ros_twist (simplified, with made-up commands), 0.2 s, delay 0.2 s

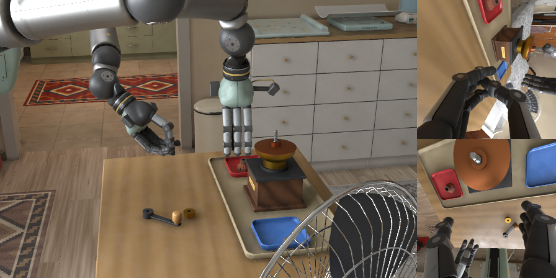R 572 -305 183, 6 14 -99, -39 -91 -15, 126, tips 0 -73 145, 23 71 147, 0 71 147, -23 71 147. L 464 -169 118, 51 -61 -61, 39 -47 79, 0, tips 0 -1 138, 23 7 141, 0 -9 148, -23 7 141. Base. Camera -12 -1372 663, 40 83 -38, 90 -44 -1

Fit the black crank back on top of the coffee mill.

right_twist: {linear: {x: -0.100, y: 0.000, z: -0.068}, angular: {x: -0.02, y: 0.10, z: -1.29}}
right_gripper: {position: 0.118}
right_thumb: {thumb_x: 0.000, thumb_y: -0.009, thumb_z: -0.004}
right_index: {index_x: 0.000, index_y: -0.008, index_z: 0.000}
right_middle: {middle_x: 0.000, middle_y: -0.002, middle_z: -0.002}
right_ring: {ring_x: 0.000, ring_y: -0.008, ring_z: 0.000}
left_twist: {linear: {x: 0.000, y: 0.000, z: 0.000}, angular: {x: 0.00, y: 0.00, z: 0.00}}
left_gripper: {position: 0.000}
left_thumb: {thumb_x: 0.000, thumb_y: 0.056, thumb_z: 0.034}
left_index: {index_x: 0.000, index_y: -0.035, index_z: 0.016}
left_middle: {middle_x: 0.000, middle_y: -0.035, middle_z: 0.019}
left_ring: {ring_x: 0.000, ring_y: -0.034, ring_z: 0.016}
cmd_vel: {linear: {x: 0.000, y: 0.000}, angular: {z: 0.00}}
